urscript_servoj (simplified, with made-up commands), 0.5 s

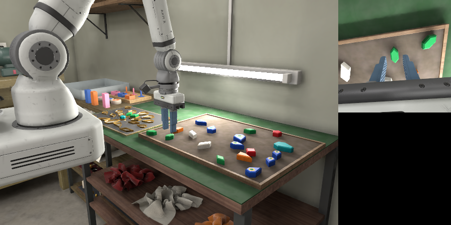R joints -2 34 133 1 13 -2, 434 17 54, 0 0 -100, -6 100 0, 32. Torso joints 508. Base. Camera -53 -733 355, 53 81 -27, 83 -55 -3
servoj([-0.0419, 0.5901, 2.3240, 0.0170, 0.2270, -0.0365])
rq_move(180)
set_torso([0.508])
set_base([0.000, 0.000, 0.0000])

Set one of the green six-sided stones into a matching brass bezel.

servoj([-0.0437, 0.6422, 2.3188, -0.0066, 0.1771, -0.0246])
